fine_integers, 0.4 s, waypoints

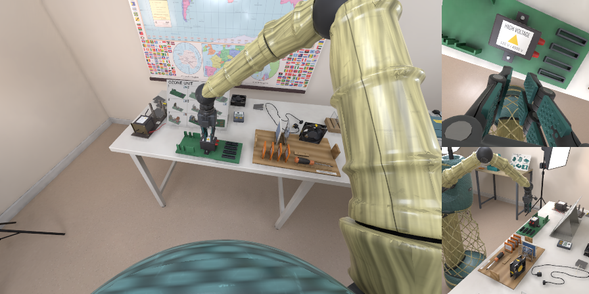R 763 24 166, 1 0 -100, -20 -98 0, 21. Camera 131 -4 731, 70 -4 -72, -5 -100 0
76335,2424,16580,31241,-3148,175,2099

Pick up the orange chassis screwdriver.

75001,-6634,19694,31417,944,6,2596
